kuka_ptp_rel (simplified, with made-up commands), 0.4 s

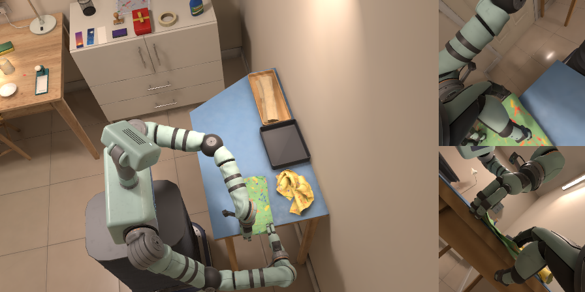R joints 39 20 8 57 137 -115 -52, 529 -165 -10, 2 72 -69, 2 69 72, 50, tips 13 8 104, 18 70 105, 4 70 105. L joints 98 4 -85 65 116 -86 18, 425 -132 23, -2 53 -85, -3 85 53, 58, tips 12 -2 105, 18 -73 105, 4 -73 105. Torso joints 223. Base. Camera 356 -707 1616, 2 53 -85, 98 -18 -9

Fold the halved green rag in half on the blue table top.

R: GRIP(49.1)
R: SET_middle({middle_x -0.4, middle_y 0.1, middle_z 1.0})
L: PTP_REL {A1 0.20, A2 -0.51, A3 0.21, A4 -0.83, A5 0.27, A6 -0.27, A7 -0.21}
L: GRIP(47.2)
L: SET_thumb({thumb_x 0.2, thumb_y -4.0, thumb_z 0.0})
L: SET_index({index_x -0.1, index_y 6.5, index_z 0.0})
L: SET_middle({middle_x 0.1, middle_y 6.5, middle_z 0.0})
